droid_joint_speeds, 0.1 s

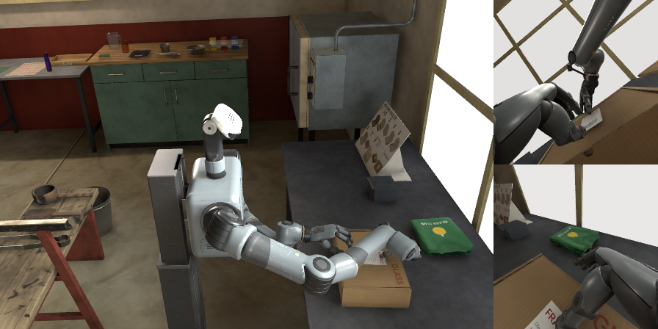R joints 64 37 -65 73 90 -40 33, 687 10 92, -26 54 -80, 94 33 -8, 96, tips 17 -12 121, 29 104 124, 6 107 125, -18 107 121. L joints 1 19 -54 116 -62 -58 73, 494 1 127, 71 -4 -70, -70 3 -71, 22, tips 17 -27 124, 25 -66 125, 6 -66 124, -14 -66 121. Torso joints 634. Base. Camera 192 -1305 1210, -3 87 -48, 100 1 -4

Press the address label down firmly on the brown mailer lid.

[-0.05, 0.24, -0.10, 0.44, -0.40, 0.25, 0.44, 0.00, 0.000, 0.000, 0.000, 0.000, 0.000, 0.000, 0.000, 0.000, 0.000, 0.000, 0.000, 0.000, -0.09, 0.44, 0.10, 0.33, 0.23, 0.26, -0.01, 0.77, 0.000, 0.000, 0.000, 0.000, 0.000, 0.000, 0.000, 0.000, 0.000, 0.000, 0.000, 0.000, -0.005, 0.000, 0.000, 0.00]
